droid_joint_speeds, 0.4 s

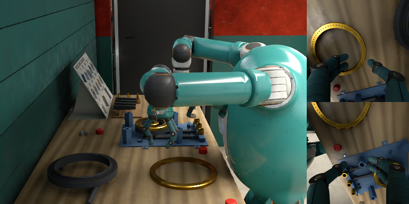R joints 89 55 -65 132 95 -92 100, 307 -102 153, 1 0 -100, 100 -7 1, 49, tips 0 -34 145, 12 32 146, -12 33 146. L joints 90 56 -75 123 -89 85 76, 353 117 113, 0 1 -100, 98 -18 0, 46, tips 0 32 146, 12 -30 147, -12 -31 147. Torso joints 482. Base. Camera 158 1376 628, 16 -95 -28, -99 -17 0

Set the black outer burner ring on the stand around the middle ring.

[0.00, -0.01, 0.00, 0.00, 0.00, 0.00, 0.01, 0.60, 0.000, 0.000, 0.000, 0.000, 0.000, 0.000, 0.000, 0.000, 0.000, 0.00, 0.01, 0.00, 0.00, 0.00, 0.00, 0.00, 0.63, 0.000, 0.000, 0.000, 0.000, 0.000, 0.000, 0.000, 0.000, 0.000, 0.000, -0.015, 0.030, 0.048]
